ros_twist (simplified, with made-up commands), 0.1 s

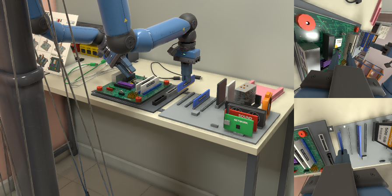R 447 -299 923, 0 -1 -100, 0 -100 1, 5. L 447 -12 891, 0 -78 -62, 0 -62 78, 26. Base. Camera -798 -1001 1489, 74 53 -42, 58 -82 -3

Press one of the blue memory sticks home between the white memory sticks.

right_twist: {linear: {x: -0.002, y: 0.029, z: 0.078}, angular: {x: 0.00, y: 0.00, z: 0.00}}
right_gripper: {position: 0.000}
left_twist: {linear: {x: 0.000, y: 0.000, z: 0.000}, angular: {x: 0.00, y: 0.00, z: 0.00}}
left_gripper: {position: 0.026}
cmd_vel: {linear: {x: 0.000, y: 0.000}, angular: {z: 0.00}}
